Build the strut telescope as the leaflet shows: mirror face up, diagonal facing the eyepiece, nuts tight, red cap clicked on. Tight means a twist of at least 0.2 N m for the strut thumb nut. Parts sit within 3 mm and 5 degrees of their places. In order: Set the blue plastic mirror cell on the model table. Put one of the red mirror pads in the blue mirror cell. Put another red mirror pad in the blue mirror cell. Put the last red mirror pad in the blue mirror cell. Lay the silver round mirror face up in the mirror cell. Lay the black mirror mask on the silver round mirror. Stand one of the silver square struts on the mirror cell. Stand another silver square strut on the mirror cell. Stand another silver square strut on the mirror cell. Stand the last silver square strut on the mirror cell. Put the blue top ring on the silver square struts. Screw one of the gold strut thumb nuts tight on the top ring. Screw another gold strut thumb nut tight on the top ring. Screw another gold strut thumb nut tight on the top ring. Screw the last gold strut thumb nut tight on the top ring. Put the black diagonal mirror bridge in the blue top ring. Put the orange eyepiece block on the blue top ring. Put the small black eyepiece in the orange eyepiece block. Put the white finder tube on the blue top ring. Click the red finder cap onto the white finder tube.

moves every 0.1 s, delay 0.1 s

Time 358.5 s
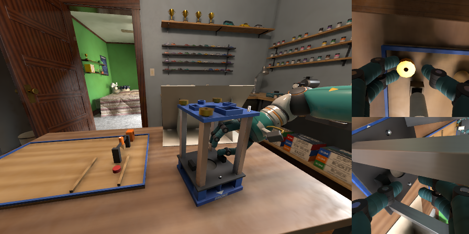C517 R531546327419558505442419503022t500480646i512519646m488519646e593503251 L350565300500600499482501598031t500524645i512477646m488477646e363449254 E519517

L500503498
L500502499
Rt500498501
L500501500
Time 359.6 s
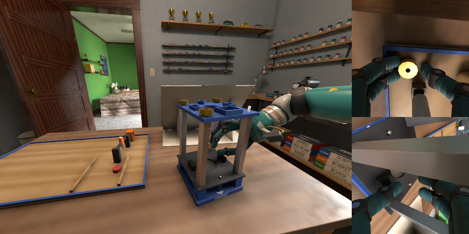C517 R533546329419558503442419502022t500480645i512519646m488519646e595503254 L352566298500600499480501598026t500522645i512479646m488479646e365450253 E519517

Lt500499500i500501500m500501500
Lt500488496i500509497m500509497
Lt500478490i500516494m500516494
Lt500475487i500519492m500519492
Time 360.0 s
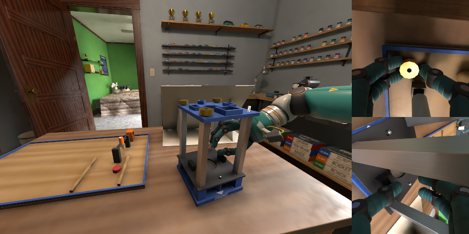C517 R531546327419558505442419503022t500480645i512519646m488519646e592503251 L351566300500600499482501598020t500519645i512482646m488483646e363449254 E519517

Lt500479490i500517493m500515493
Lt500485494i500514495m500511496
hold
Lm500512496
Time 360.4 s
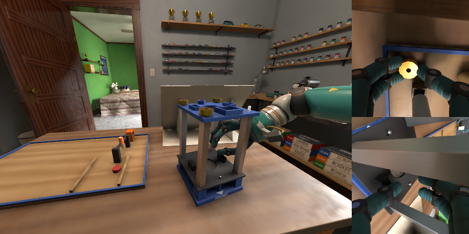C517 R531546327419558505442419503022t500480645i512519646m488519646e593503251 L351566300500600499482501598016t500517644i512482646m488484646e363449254 E519517

Rt500498501
L500499500
L500493500
L500485500t500485494i500513495m500511496
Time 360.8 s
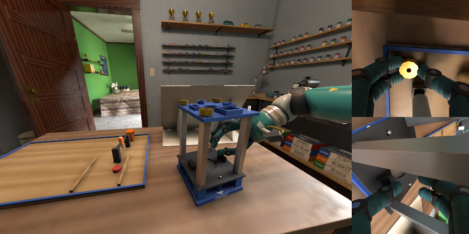C517 R531546327419558505442419503022t500480645i512519646m488519646e593503251 L351565299500600499482501598017t500517645i512482646m488485646e363449254 E519517

L500478500
L500472500500499500500
L501462500500498500500e498489473
L503453500500497500500t500486495i500512496m500510497
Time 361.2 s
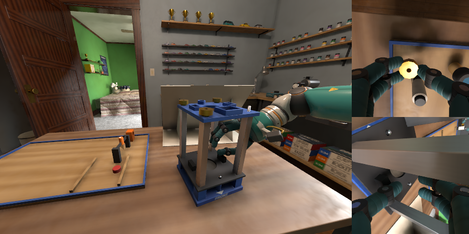C517 R531546327419558505442419503022t500480646i512519646m488519646e593503251 L351555300500600499481501598017t500517645i512482646m488484646e362446248 E519517

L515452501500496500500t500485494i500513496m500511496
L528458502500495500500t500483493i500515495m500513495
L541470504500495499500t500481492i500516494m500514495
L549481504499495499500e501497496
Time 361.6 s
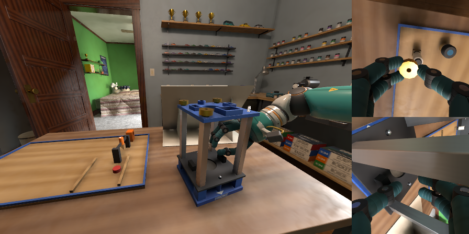C517 R533546329419558503442419502022t500480646i512519646m488519646e595503254 L361536299500600500473500596017t500517645i512482646m488485646e365440235 E519517

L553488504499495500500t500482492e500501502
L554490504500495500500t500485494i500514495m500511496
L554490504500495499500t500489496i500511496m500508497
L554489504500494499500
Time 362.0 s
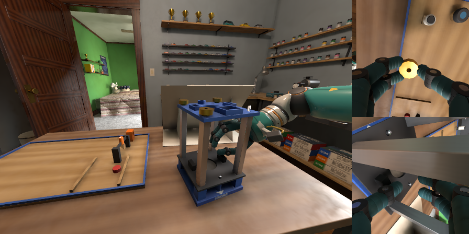C517 R531546327419558505442419503022t500480646i512519646m488519646e593503251 L382530302500600500468500595017t500517645i512482646m488485646e363439237 E519517

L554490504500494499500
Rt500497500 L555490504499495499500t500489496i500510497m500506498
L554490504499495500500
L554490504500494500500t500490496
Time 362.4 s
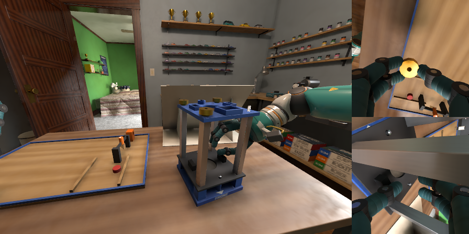C517 R531546327419558505442419503022t500480645i512519646m488519646e593503251 L406525303500600499460501592017t500517645i512482646m488485646e363441246 E519517

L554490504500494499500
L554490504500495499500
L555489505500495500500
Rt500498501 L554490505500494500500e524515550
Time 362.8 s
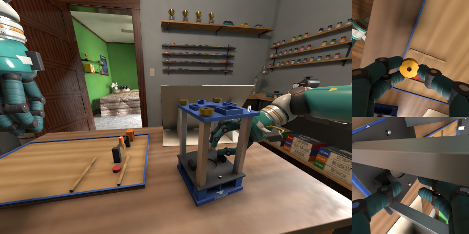C517 R531546327419558505442419503022t500480645i512519646m488519646e593503251 L429521305500600499453500588017t500517645i512482646m488485646e367447263 E519517

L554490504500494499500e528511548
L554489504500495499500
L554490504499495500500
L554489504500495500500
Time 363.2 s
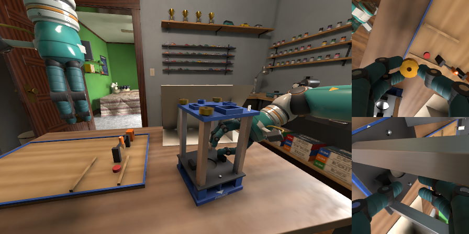C517 R531546327419558505442419503022t500480645i512519646m488519646e593503251 L453516307500600499446501584017t500517645i512482646m488485646e379452284 E519517

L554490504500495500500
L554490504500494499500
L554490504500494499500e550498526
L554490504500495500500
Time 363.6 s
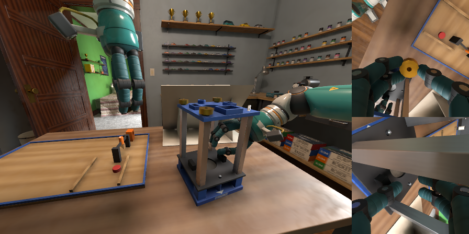C517 R531546327419558505442419503022t500480645i512519646m488519646e593503251 L476512308500600499439501579017t500517645i512482646m488485646e399455301 E519517

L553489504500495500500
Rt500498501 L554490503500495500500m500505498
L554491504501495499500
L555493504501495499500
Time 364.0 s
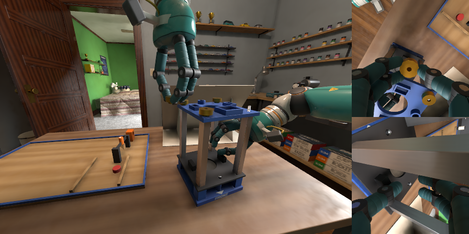C517 R531546327419558505442419503022t500480645i512519646m488519646e593503251 L500507310499600498433501574017t500517645i512482646m488485646e423454309 E519517

L554496504501495499500i500511496m500506498
L554499504500495500500t500488495i500512495m500507497
L552503504500496500500t500486494i500514495m500508497
L547506504501497499500t500485494m500509497
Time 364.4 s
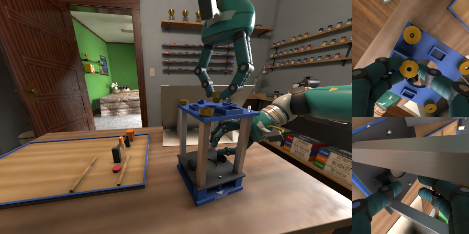C517 R531546327419558505442419503022t500480646i512519646m488519646e593503251 L524506311499600498428501569017t500517645i512482646m488485646e447454309 E519517

L538506503501497499500i500515495m500509497
L528504502t500484493i500515494
L515502501501499499500
Lt500490496i500511496m500505498
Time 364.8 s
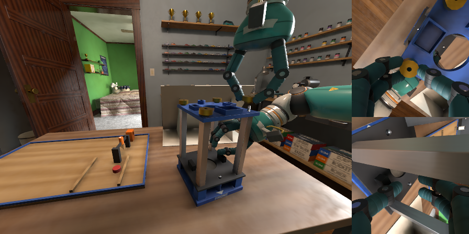C517 R531546327419558505442419503022t500480646i512519646m488519646e593503251 L539508312499600499425500567016t500517645i512482646m488486646e464455306 E519517

hold
L499500501
Lt500489496
Rt500497500 L501503501
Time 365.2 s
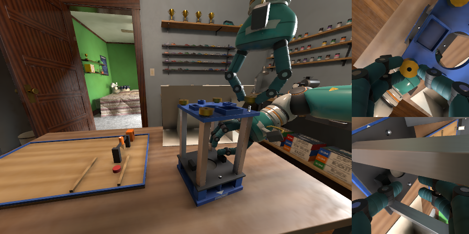C517 R531546327419558505442419503022t500480646i512519646m488519646e593503251 L539508312500600500425500566017t500517645i512482646m488485646e465455305 E519517

L501506502
L501508501
L500506500
L500504500
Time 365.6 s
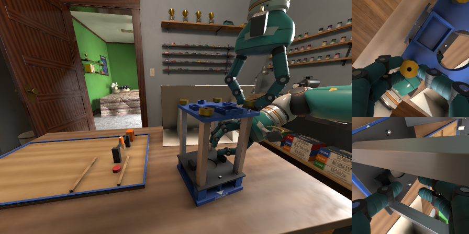C517 R531546327419558505442419503022t500480645i512519646m488519646e593503251 L539511313500600500425500566017t500517645i512482646m488485646e465456305 E519517

hold
Rt500498501
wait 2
L500501500
L500503500499504500500
L500503500499524500500
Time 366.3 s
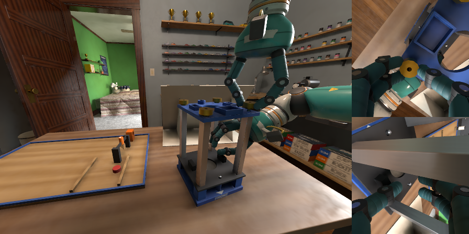C517 R531546327419558505442419503022t500480645i512519646m488519646e593503251 L539512313500600500425500566017t500517645i512482646m488485646e465457306 E519517

L501501500500547500500
L501501500500558500500m500505499
L501501499500559500500t500486495i500513495m500507498
L501501499501560500500t500485493i500515494m500508497
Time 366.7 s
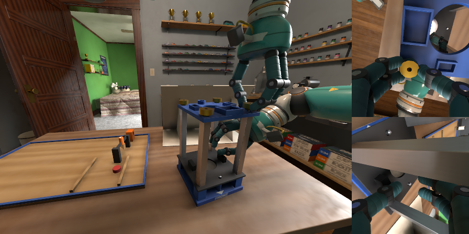C517 R531546327419558505442419503022t500480645i512519646m488519646e593503251 L539512313500600499473501596017t500517645i512482646m488485646e465458306 E519517

L501501499501559500500t500483493i500516494m500510497
L501501499500560500500m500509497
L500501500500560500500
L500501500500559500500
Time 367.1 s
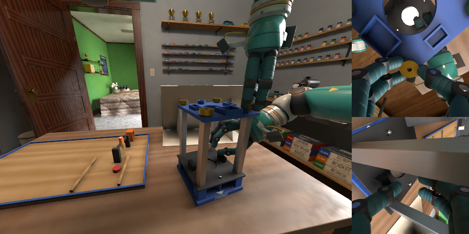C517 R531546327419558505442419503022t500480645i512519646m488519646e593503251 L540512312500600499558501581016t500517645i512482646m488486646e466460306 E519517

L500501499500559500500
L499501499500559500500t500485493i500515494m500508497
L499501500500560500500
L499501500500560500500
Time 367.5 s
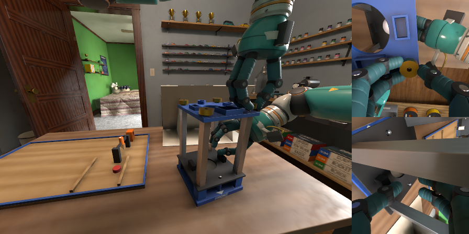C517 R531546327419558505442419503022t500480645i512519646m488519646e593503251 L540512312499600499600501506016t500517645i512482646m488486646e466461306 E519517

L499501500500559499500
L499501501500559499500t500483493i500516494m500509497
L499501501500560500500
L500501500500559500500i500517494m500510497
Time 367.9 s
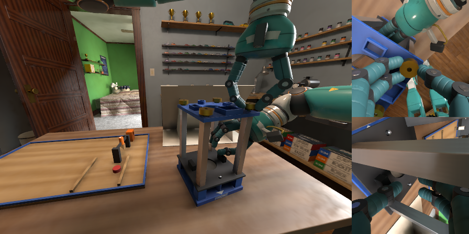C517 R531546327419558505442419503022t500480645i512519646m488519646e593503251 L539512312500600500568500426016t500517645i512482646m488486646e465461306 E519517

L500501500500560500500
L499501501500560500500
L500501501500559500500
L500501501500559500500
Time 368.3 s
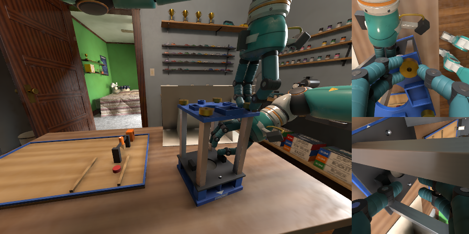C517 R531546327419558505442419503022t500480645i512519646m488519646e593503251 L539512312500600500485500401016t500517645i512482646m488486646e465462306 E519517

L500501501499560500500t500487495i500512496m500507498
L500501501500559501500t500496499i500504499m500502499
L501501501500555500500t500501500i500499500m500499500
L501501501500535500500t500502500i500498500m500498500
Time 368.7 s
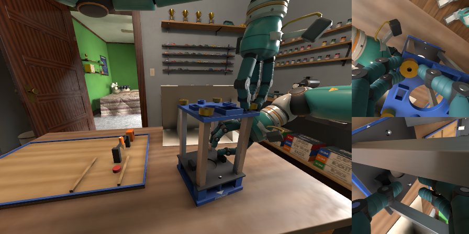C517 R531546327419558505442419503022t500480645i512519646m488519646e593503251 L539512312500600500414500449017t500517645i512482646m488486646e465463306 E519517

Lt500503500i500497500m500497500
Lm500497500
L500500500500500500500i500498500
Lt500501500i500499500m500496500
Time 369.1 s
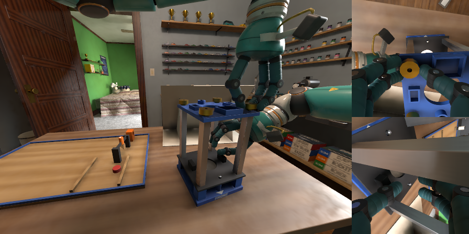C517 R531546327419558505442419503022t500480645i512519646m488519646e593503251 L539513313500600499403500478023t500521645i512479646m488483646e465463306 E519517

Lt500502500m500496500
L500499500500496500500
L499495499500475500500
L499491498500453500500
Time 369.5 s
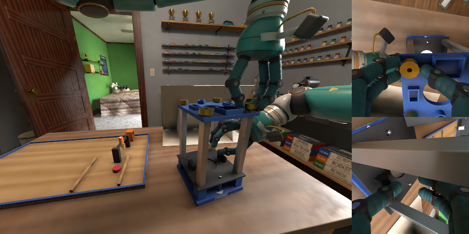C517 R531546327419558505442419503022t500480645i512519646m488519646e593503251 L539512312501600499404500471027t500523645i512478646m488479646e465463306 E519517

L500493498500443500500
L501497498500440500500
L502500499499440500500
L502500500499441500500
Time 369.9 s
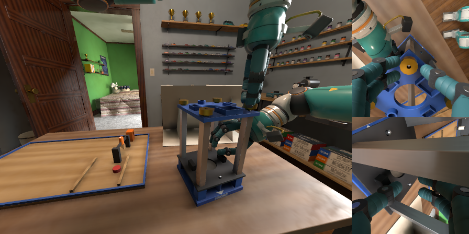C517 R531546327419558505442419503022t500480645i512519646m488519646e593503251 L539510312500600500459500409028t500523645i512478646m488478646e465461306 E519517

L501500500500441500500
L501500500500440500500
L501501501500440500500
L501501501500441500500
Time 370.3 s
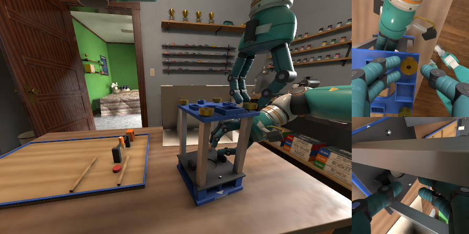C517 R531546327419558505442419503022t500480645i512519646m488519646e593503251 L539510312500600499545499411028t500523645i512478646m488478646e465460306 E519517

L501500501500441500500
L501500501500441500500
L500500501500441500500
L500500501500440500500
